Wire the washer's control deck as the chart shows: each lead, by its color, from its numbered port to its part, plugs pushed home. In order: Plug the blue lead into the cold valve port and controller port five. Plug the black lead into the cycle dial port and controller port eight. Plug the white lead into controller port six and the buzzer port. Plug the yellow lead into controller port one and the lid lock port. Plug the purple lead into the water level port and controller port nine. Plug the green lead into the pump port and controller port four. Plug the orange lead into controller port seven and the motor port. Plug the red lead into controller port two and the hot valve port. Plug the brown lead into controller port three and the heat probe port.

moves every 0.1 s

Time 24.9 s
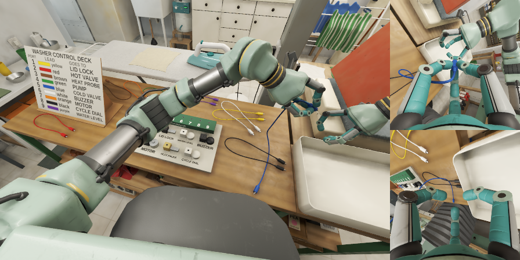C551 R610609327455589506534523409034t500475632i522512633m479513632e639558253 L580574330585552491552415494007t500512646i511493646m492494645e468578323

R539480494496500470500 L500432494498501490500
R524486496497500480500 L496434493499500491500
R512492498499500489500 L494435494499500492500
L493436494499500492500
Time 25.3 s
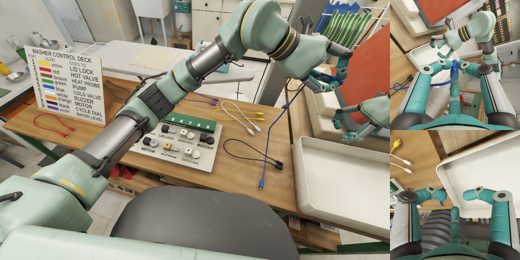C551 R620605326476597503538513408034t500475632i522512633m479513632e639553254 L579552328590543490543410495007t500512646i511493646m492494645e470570324

L493436494499500492500
L493436494499500492500e506471502
Re499497505 L493435493499500493500e508471500
L493436493499500493500e509470499
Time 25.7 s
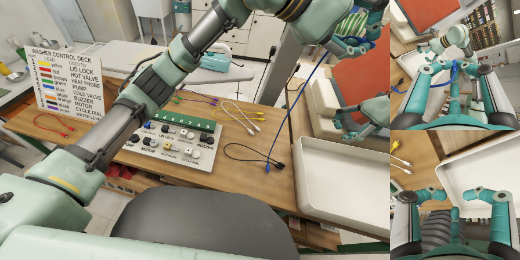C551 R620605326476597503538512408034t500475632i522512633m479513632e639552254 L578531326593535489535406496007t500512646i511493646m492494645e472559325

L493435493500500492500
L492436494500500492500
L492436494500500492500
L492436494499500493500
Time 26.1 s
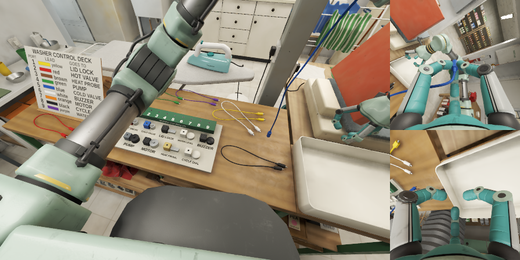C551 R620605326476597503538512408034t500475632i522512633m479513632e639552254 L576509325596527489526404496007t500512646i511493646m492494645e473548325

L493436493499500493500
L492443492499500493500
L489457490499500493500
L485481487
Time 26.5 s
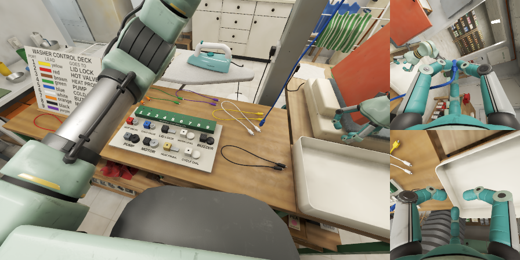C551 R620605326476597503538512408034t500475632i522512633m479513632e639552254 L573492322597519489519402498007t500512646i511493646m492494645e474537323

L480508484500500497500e491524506
L477531481500500498500
L474545478
L474550477m527515478
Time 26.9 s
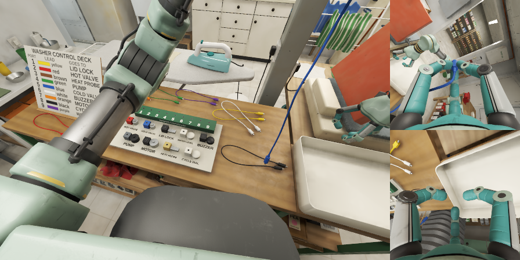C551 R620605326476597503538512408034t500475632i522512633m479513632e639552254 L566501317598517489517401498007t500512646i511493646m492494645e470546326

L475550477
L478544480
L483534484
L489521489
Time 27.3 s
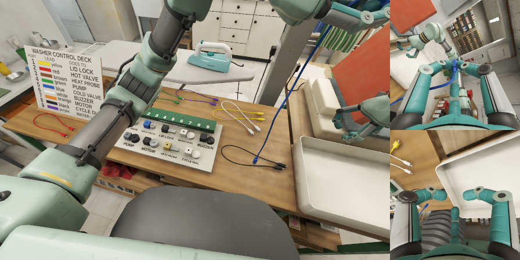C551 R620605326476597503538512408034t500475632i522512633m479513632e639552254 L560516311598517489517401498007t500512646i511493646m492494645e463561327

L494510494
hold
hold
hold
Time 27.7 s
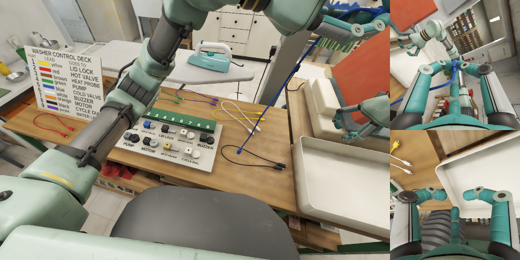C551 R620605326476597503538512408034t500475632i522512633m479513632e639552254 L559517310598517489517401498007t500512646i511493646m492494645e461564327

hold
hold
hold
hold
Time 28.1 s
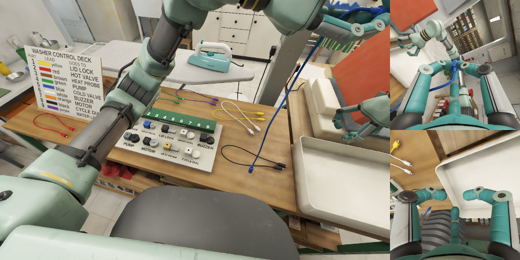C551 R620605326476597503538512408034t500475632i522512633m479513632e639552254 L559517310598517488517401498007t500512646i511493646m492494645e462564327

hold
hold
hold
Li470520474
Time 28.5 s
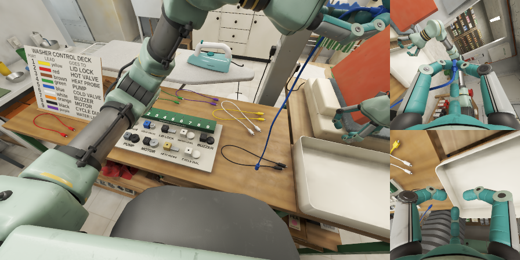C551 R620605326476597503538512408034t500475632i522512633m479513632e639552254 L559517310598517489517401498007t500512646i511493646m492494645e461564327

hold
hold
hold
hold
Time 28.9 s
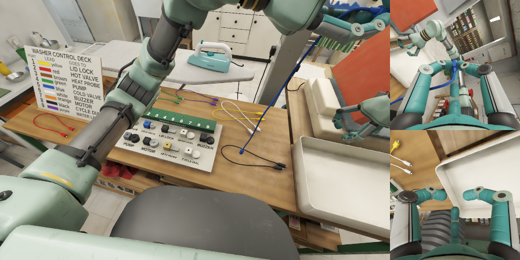C551 R620605326476597503538512408034t500475632i522512633m479513632e639552254 L559517310598517489517401498007t500512646i511493646m492494645e462564327

hold
hold
hold
hold
